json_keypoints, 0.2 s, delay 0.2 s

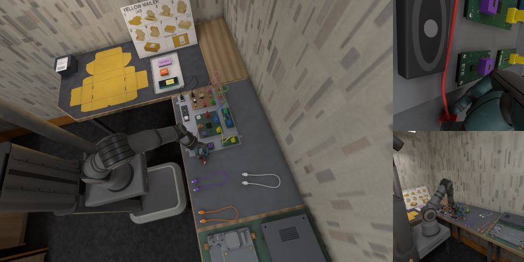R 467 0 16, -8 -70 -71, 90 26 -36, 3, tips 13 27 105, 14 48 106, 5 37 62. Base. Camera 490 -239 903, -2 41 -91, 97 -22 -12
{"arm": {"points": [477.2, 83.8, 101.9, 457.2, -2.5, 20.2, 477.5, 3.3, 12.2], "thumb": [12.7, 27.0, 104.5], "index": [13.7, 47.8, 105.5], "middle": [5.3, 36.6, 62.4]}, "base": [0.0, 0.0, 0.000]}

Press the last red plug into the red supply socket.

{"arm": {"points": [477.2, 83.7, 101.8, 458.3, -2.3, 19.7, 476.4, 2.9, 12.5], "thumb": [13.7, 39.0, 100.5], "index": [14.7, 36.7, 100.5], "middle": [5.4, 36.8, 57.3]}, "base": [0.0, -0.1, 0.000]}
